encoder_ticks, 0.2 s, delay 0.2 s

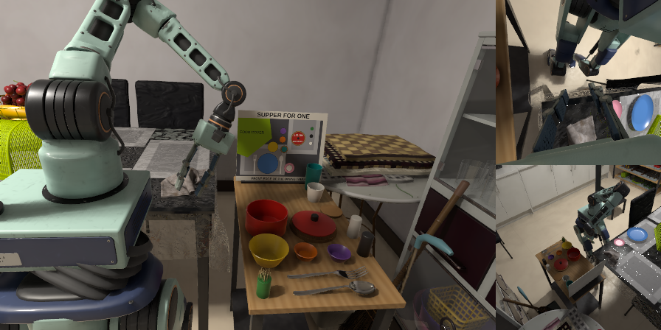R joints -2 51 -63 125 47 72 68, 225 -181 862, -21 41 -89, -24 86 46, 50. Torso joints 338. Base. Camera -494 -247 1248, 91 -12 -41, -10 -99 6
2028,2632,1332,3466,2583,2867,2822,50,338,0,0,2048

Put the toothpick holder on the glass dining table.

2104,2603,1275,3532,2556,2720,2668,50,338,0,0,2048
